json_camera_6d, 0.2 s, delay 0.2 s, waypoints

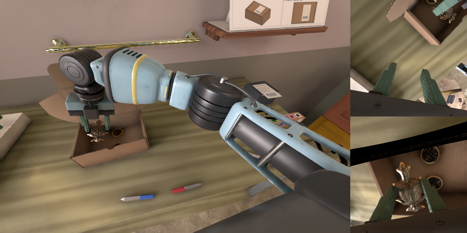R -263 35 428, -25 73 63, 92 -3 40, 48. L -430 12 296, 16 65 74, 74 42 -53, 45. Base. Head -17 46. Camera 434, 0 -70 -72
{"right": {"position": [-0.263, 0.035, 0.428], "rotation": [-0.314, -0.680, 0.663, 0.916, -0.034, 0.399], "gripper": 0.048}, "left": {"position": [-0.430, 0.012, 0.296], "rotation": [0.654, -0.636, 0.411, 0.739, 0.418, -0.529], "gripper": 0.045}, "base": [0.000, 0.000, 0.000], "head": [-0.298, 0.801]}

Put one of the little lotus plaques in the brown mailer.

{"right": {"position": [-0.272, 0.058, 0.450], "rotation": [-0.326, -0.685, 0.651, 0.914, -0.051, 0.404], "gripper": 0.026}, "left": {"position": [-0.430, 0.012, 0.297], "rotation": [0.654, -0.636, 0.410, 0.739, 0.419, -0.528], "gripper": 0.045}, "base": [0.000, 0.000, 0.000], "head": [-0.298, 0.801]}
